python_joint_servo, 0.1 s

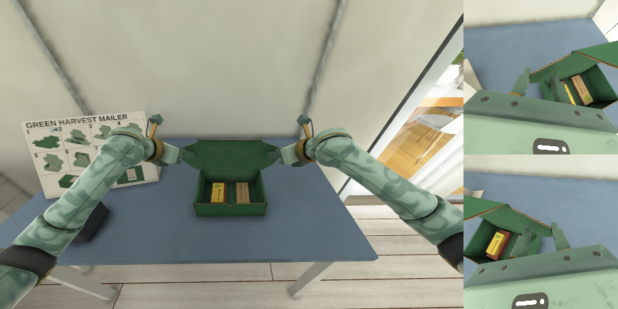R joints 62 43 -47 112 67 -76 47, 615 -156 184, 69 38 -62, 48 -88 0, 41. L joints 51 34 -30 112 68 -87 39, 615 165 186, 69 -38 -62, -49 -87 0, 41. Torso joints 260. Base. Head 0 39. Camera 185 0 526, 78 0 -63, 0 -100 0
right.servo_j([1.075, 0.748, -0.824, 1.949, 1.170, -1.319, 0.825])
right.gripper.move(0.041)
left.servo_j([0.891, 0.597, -0.527, 1.947, 1.195, -1.515, 0.687])
left.gripper.move(0.041)
torso.move(0.260)
base.move(0.000, 0.000, 0.000)
head.move(0.000, 0.680)

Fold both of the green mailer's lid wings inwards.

right.servo_j([1.048, 0.714, -0.850, 2.078, 1.048, -1.497, 1.129])
right.gripper.move(0.022)
left.servo_j([0.862, 0.563, -0.572, 2.076, 1.066, -1.662, 0.962])
left.gripper.move(0.022)
head.move(0.002, 0.680)
